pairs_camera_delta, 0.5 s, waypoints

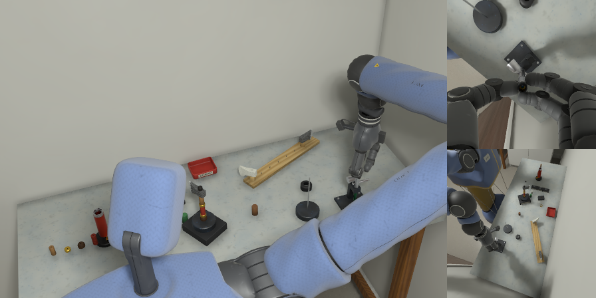R 396 60 1556, 5 76 65, 51 -58 64, 2, tips 0 -14 158, 15 15 161, -15 5 157. Base. Camera 1211, -5 -77 -64

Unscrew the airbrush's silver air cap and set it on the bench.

position x=+1 y=-2 z=+1 rotation rx=-1.4 ry=-13.1 rz=-11.0 grip=-2 thumb thumb_x=+0 thumb_y=+7 thumb_z=-3 index index_x=+0 index_y=-9 index_z=-4 middle middle_x=+0 middle_y=-1 middle_z=+0 | base forward=+0 left=+0 turn_left=+0.0
